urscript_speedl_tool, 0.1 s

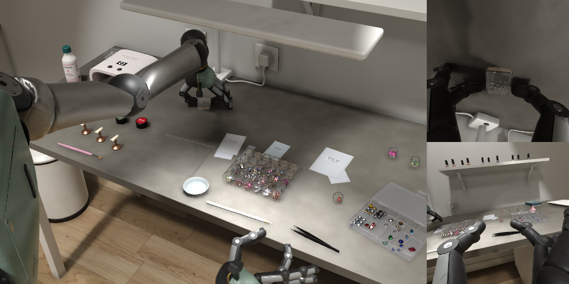R 85 764 668, 64 -18 74, 76 6 -65, 42, tips 0 -30 145, 23 102 129, 0 29 146, -23 99 132. L -64 848 1329, 7 97 22, -100 6 8, 41, tips 0 30 129, 23 -81 144, 0 -29 131, -23 -79 145. Camera 860, -3 60 80, 100 4 0

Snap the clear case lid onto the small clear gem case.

speedl(in_tool([0.000, 0.000, 0.000, 0.00, 0.00, 0.00]), a=5) # right
rq_move(170) # right
set_thumb([0.000, 0.000, 0.000]) # right
set_index([0.000, 0.000, 0.000]) # right
set_middle([0.000, 0.000, 0.000]) # right
set_ring([0.000, 0.000, 0.000]) # right
speedl(in_tool([-0.001, -0.004, 0.005, 0.00, 0.00, 0.00]), a=5) # left
rq_move(158) # left
set_thumb([0.000, 0.000, 0.000]) # left
set_index([0.000, -0.073, -0.053]) # left
set_middle([0.000, 0.000, 0.000]) # left
set_ring([0.000, -0.040, -0.032]) # left
